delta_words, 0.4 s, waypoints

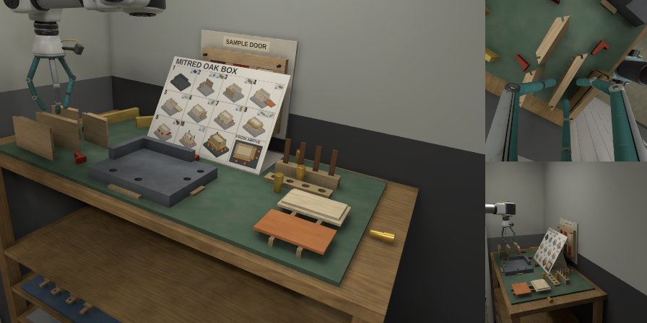R -524 320 1077, 0 100 0, -45 0 -89, 50, tips 0 -31 200, 27 16 200, -27 16 200. Base. Camera 456, 3 39 92, 100 -8 0

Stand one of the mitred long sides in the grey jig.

R left 1 down 55 near 1 close 1t500500500i500500500m500500500 B500500500
